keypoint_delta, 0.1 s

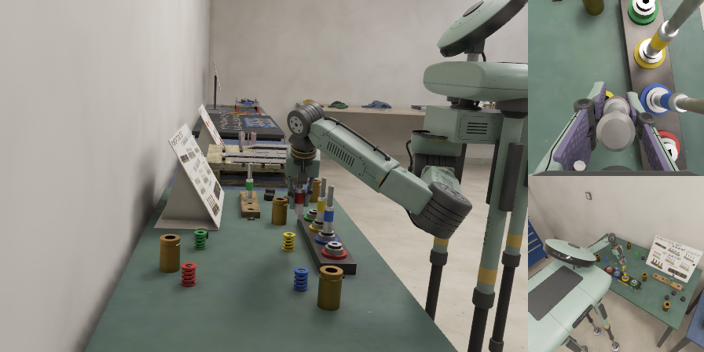R 111 340 1249, 2 91 42, 100 0 -6, 24. Base. Camera 485, 1 22 98, 100 -5 0

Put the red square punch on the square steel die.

R530501454545501500496501496 B500500500
